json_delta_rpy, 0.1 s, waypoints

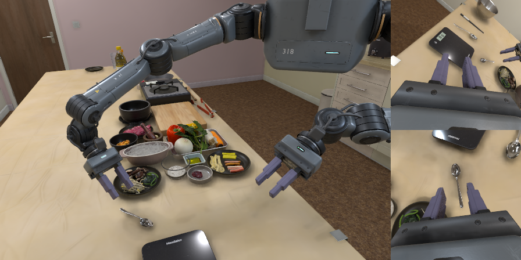R 559 -469 86, 19 69 -70, 96 -27 0, 44. L 549 -61 201, 68 -55 -49, -48 -83 28, 30. Base. Camera 1043 -32 580, -83 -34 -45, -36 93 -3

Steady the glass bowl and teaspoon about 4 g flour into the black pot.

{"right": {"position": {"x": 1.0, "y": -0.5, "z": -8.7}, "rotation": {"roll": -0.3, "pitch": 0.1, "yaw": -0.3}}, "left": {"position": {"x": -0.1, "y": 0.1, "z": -8.9}, "rotation": {"roll": 0.0, "pitch": 0.0, "yaw": -0.5}}, "base": {"forward": 0.0, "left": -0.2, "turn_left": 0.1}}
